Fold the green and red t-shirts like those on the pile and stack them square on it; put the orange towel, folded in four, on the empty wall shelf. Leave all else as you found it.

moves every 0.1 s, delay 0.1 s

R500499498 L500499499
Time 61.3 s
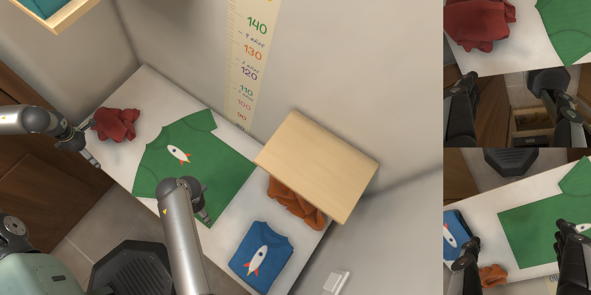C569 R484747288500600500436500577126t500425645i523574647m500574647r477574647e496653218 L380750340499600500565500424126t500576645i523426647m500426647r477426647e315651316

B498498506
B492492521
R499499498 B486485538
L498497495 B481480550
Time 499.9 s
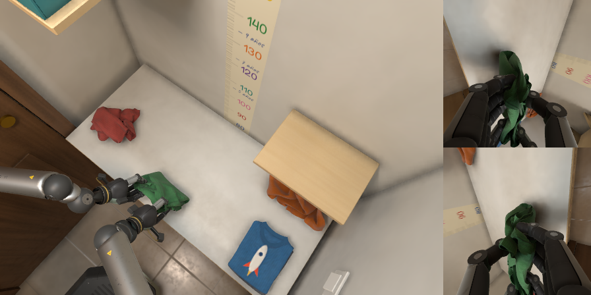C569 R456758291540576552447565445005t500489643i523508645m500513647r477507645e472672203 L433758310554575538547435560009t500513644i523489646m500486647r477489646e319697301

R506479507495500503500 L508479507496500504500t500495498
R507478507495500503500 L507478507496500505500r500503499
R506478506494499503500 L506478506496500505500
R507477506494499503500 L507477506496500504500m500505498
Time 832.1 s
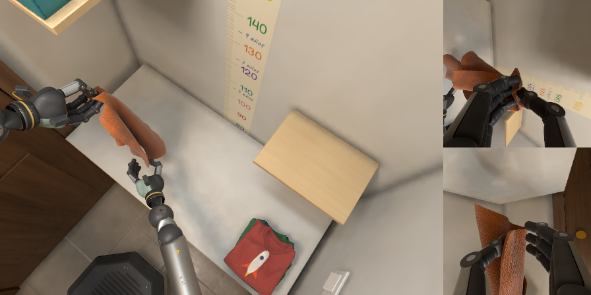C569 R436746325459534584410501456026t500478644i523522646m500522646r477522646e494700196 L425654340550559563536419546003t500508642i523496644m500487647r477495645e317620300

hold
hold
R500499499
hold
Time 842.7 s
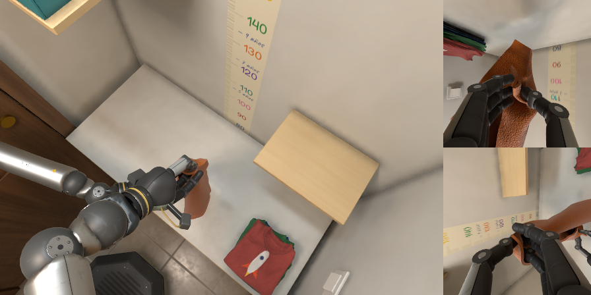C569 R490653293553561558464579450000t500495643i523501644m500513647r477503644e473610181 L465739305590537524476495597013t500517645i523486647m500486646r477486647e332687318

L500500499t500503499i500496500m500496500r500496500
L500500499t500500499i500499500m500499500r500499500
L498499498t500504500i500496500m500496500r500496500
L494498497t500501500i500499500m500499500r500499500
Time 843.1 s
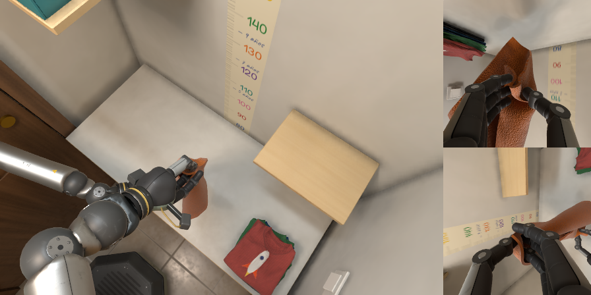C569 R490653293553561558464579450000t500495643i523501644m500513647r477503644e473610181 L465739305590537524476495597017t500518645i523483647m500483647r477483647e332687318

L488498497t500504500i500496500m500496500r500496500e493496501
L484497497t500501500i500499500m500499500r500499500
L484496496t500504500i500496500m500496500r500496500
L483497496t500501500i500499500m500499500r500499500
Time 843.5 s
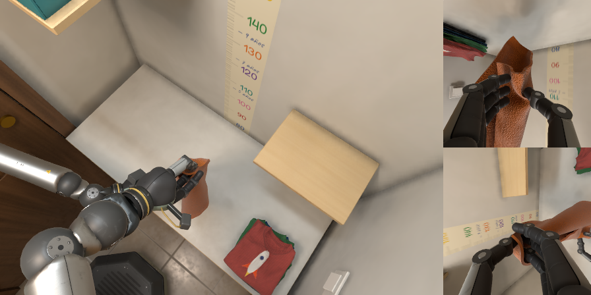C569 R490653293553562558464579450000t500495643i523501644m500513647r477503644e473610181 L460739304590537524476495597023t500521645i523480647m500480647r477480647e329686319

L483498495t500504500i500496500m500496500r500496500
L483498496t500501500i500499500m500499500r500499500
L487497496t500504500i500496500m500496500r500496500
L490497497t500507500i500494500m500494500r500494500
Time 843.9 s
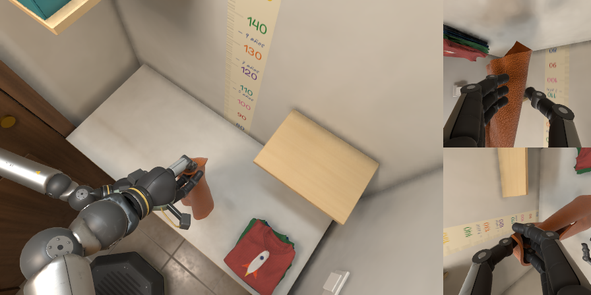C569 R489653293553561558464579450000t500495643i523501644m500513647r477503644e473610181 L453738303590538524476495597028t500523645i523478647m500478647r477478647e322685318

L494498498i500494500m500494500r500494500
hold
hold
hold
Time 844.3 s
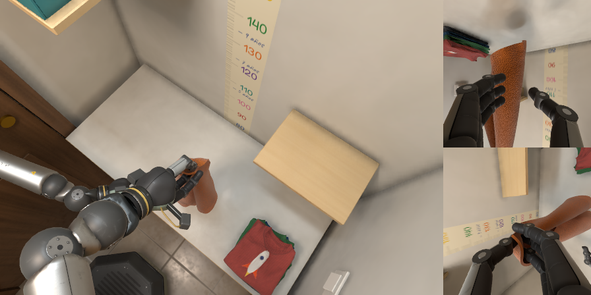C569 R489653293553561558464579450000t500495643i523501644m500513647r477503644e473610181 L451737302590537524476495597040t500530645i523472647m500472647r477472647e319685318

hold
hold
hold
hold
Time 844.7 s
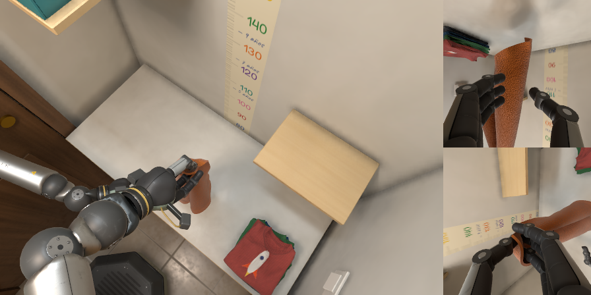C569 R489653293553562558464579450000t500495643i523501644m500513647r477503644e473610181 L451737302590537524476495597041t500530645i523471647m500471647r477471647e319685318

hold
hold
hold
hold
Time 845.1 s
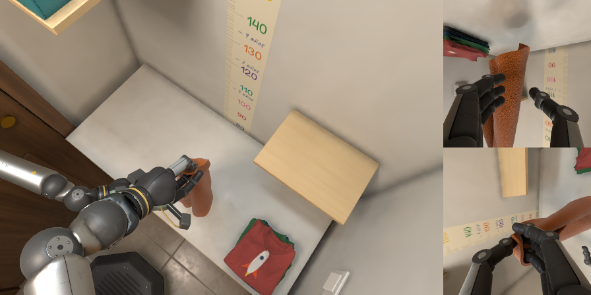C569 R490653293553562558464579450000t500495643i523501644m500513647r477503644e473610181 L451737302590537524476495597041t500530645i523471647m500471647r477471647e319685318

hold
hold
hold
hold
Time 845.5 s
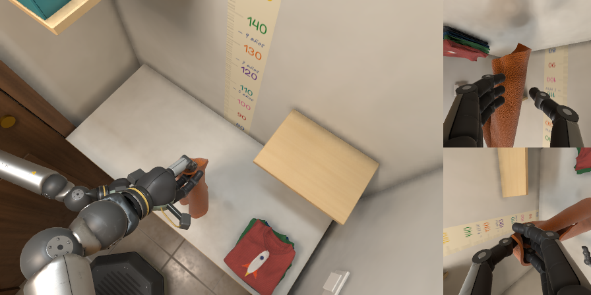C569 R490653293553561558464579450000t500495643i523501644m500513647r477503644e473610181 L451737302590537524476495597041t500530645i523471647m500471647r477471647e319685318

hold
hold
hold
hold
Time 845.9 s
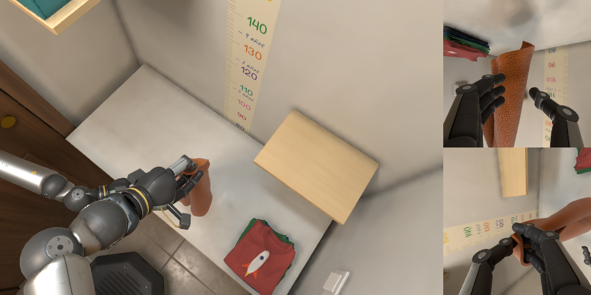C569 R490653293553561558464579450000t500495643i523501644m500513647r477503644e473610181 L451737302590537524476495597041t500530645i523471647m500471647r477471647e319685318

hold
hold
hold
hold
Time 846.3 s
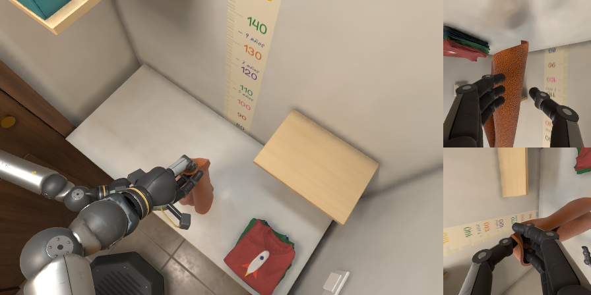C569 R490653293553562558464579450000t500495643i523501644m500513647r477503644e473610181 L451737302590537524476495597041t500530645i523471647m500471647r477471647e319685318

hold
hold
hold
hold
